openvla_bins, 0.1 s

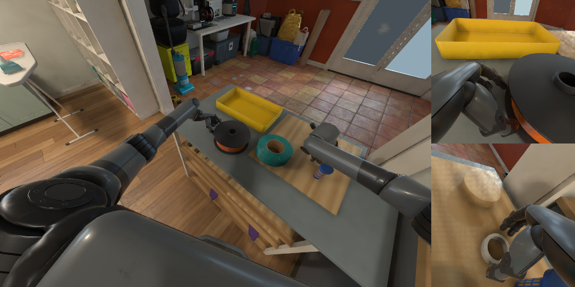R 524 81 703, 0 63 77, 99 8 -7, 70, tips 17 3 124, 27 89 124, 6 90 125, -13 40 67. L 8 -86 851, 51 78 37, -53 62 -58, 39, tips 17 -8 123, 27 -84 125, 6 -44 75, -13 -40 67. Base. Camera 1437, 0 -63 -78

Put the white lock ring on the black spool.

128 130 130 128 128 128 164 128 128 128 128 130 128 128 128 128 128 128 128 128 128 128 128 128 128 105 128 128 128 128 128 128 128 128 128 128 128 128 128 128 128
